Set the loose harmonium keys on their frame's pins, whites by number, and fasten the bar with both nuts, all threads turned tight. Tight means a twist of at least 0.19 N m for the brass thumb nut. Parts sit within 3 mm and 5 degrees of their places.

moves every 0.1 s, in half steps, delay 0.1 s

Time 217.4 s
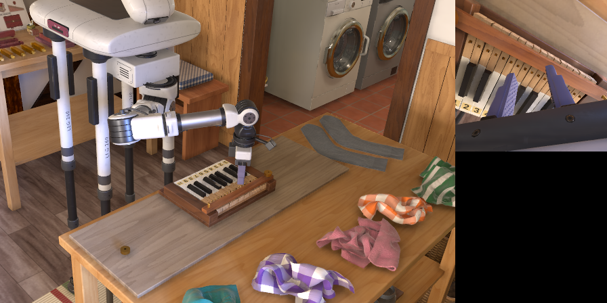C529 R526735614501600501502501400040e437693608

R399500412498444501500e411492533
R398502410500444500500e418496535
R398500410501442502500e428506532
R399500412501442502500e439498533
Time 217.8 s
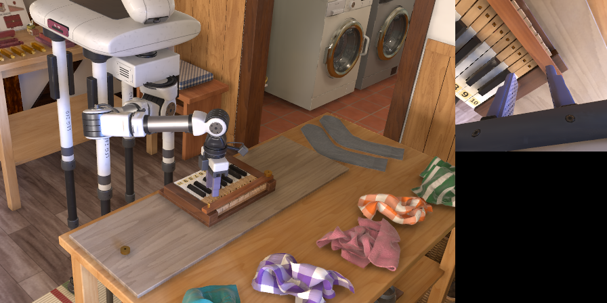C529 R502735592501600500546500411040e414693616

R399500412498444501500e447496532
R398498410498444501500e456510525
R398502410500442500500e465500523
R399502412500442500500e473492521
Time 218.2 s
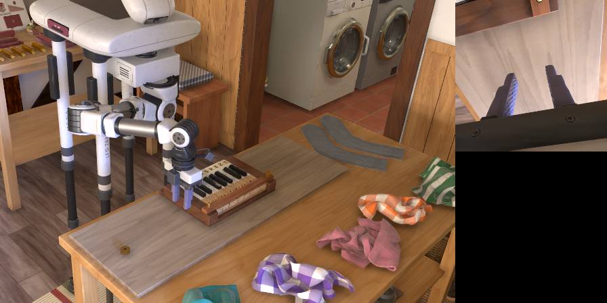C529 R480735573501600500578500438040e404693622

R399500412500444500500e483504511
R401506415500444500500e491516502
R411528420500450500500
R425548435498458501500
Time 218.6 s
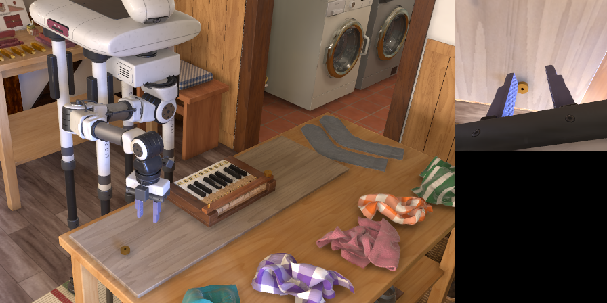C529 R458736554501600500597499474040e401696623

R452550456498470501500
R477536477498484501500
R493518491
R500506497500498500500
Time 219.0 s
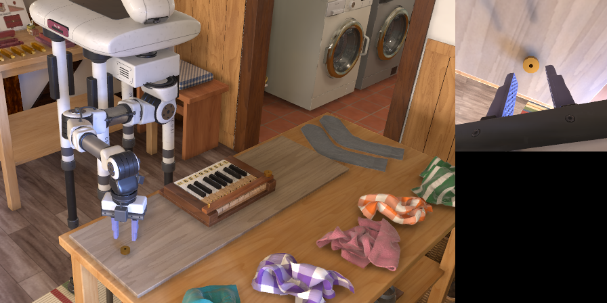C529 R449745546501600500600499492040e401700622

hold
hold
hold
hold
R500506500
